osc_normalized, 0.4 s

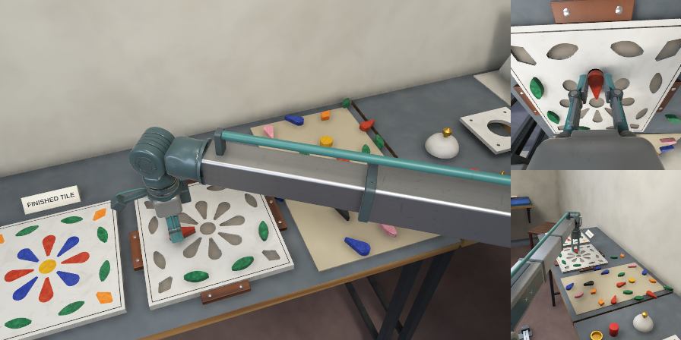R 672 695 40, 0 0 -100, 99 -17 0, 26. Base. Camera 69 776 780, 65 -30 -70, -46 -89 -4

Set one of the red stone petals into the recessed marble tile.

[-0.001, -0.002, -0.038, 0.000, 0.000, 0.000, 0.64, 0.000, 0.000, 0.000]
